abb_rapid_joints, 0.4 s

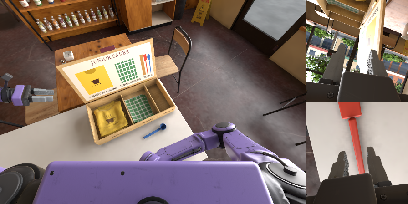R joints 40 18 72 123 -113 -106 21, 125 28 53, -5 9 -100, 83 56 1, 34. L joints 74 88 84 64 11 -101 113, 447 525 266, 31 -81 -49, 88 44 -17, 40. Torso joints 837. Base. Head 0 60. Camera 116 0 776, 50 0 -87, 0 -100 0
T_ROB_R: MoveAbsJ [39.9,17.7,72.4,123.0,-113.1,-105.6,20.9], vmax, fine, tool0;
T_ROB_R: g_MoveTo 34.1;
T_ROB_L: MoveAbsJ [73.9,87.6,84.3,64.3,11.1,-101.0,113.2], vmax, fine, tool0;
T_ROB_L: g_MoveTo 40.1;
Set_torso [837.4];
Set_base [0.0,0.0,0.0];
Set_head [0.0,60.3];

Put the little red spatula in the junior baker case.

T_ROB_R: MoveAbsJ [38.0,18.2,71.9,119.8,-116.8,-102.1,17.6], vmax, fine, tool0;
T_ROB_L: MoveAbsJ [73.9,87.7,84.2,64.3,11.1,-101.0,113.1], vmax, fine, tool0;
Set_head [0.0,60.1];
